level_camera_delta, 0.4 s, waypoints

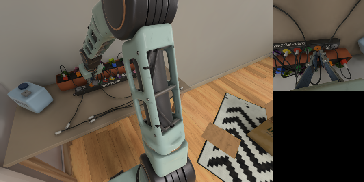R -276 481 564, -34 84 42, -77 1 -63, 11. Base. Camera 1347, 0 71 70, 100 0 0

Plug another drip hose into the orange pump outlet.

R500500500500500500489 B500500500
